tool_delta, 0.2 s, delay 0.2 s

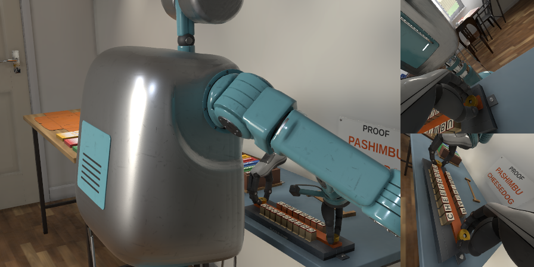R 305 544 1140, 0 100 2, 40 -2 92, 23, tips 14 27 124, 24 64 125, 6 66 126. L 163 544 1392, -2 100 -3, 73 3 68, 23, tips 14 -27 125, 23 -65 125, 6 -65 125. Base. Camera 589, -1 24 97, 100 3 0

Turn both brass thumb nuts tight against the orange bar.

R497500500499497587485t500510497i499495499m500494498 L501500501500504597485t502489497i499504499m500504499 B500500500
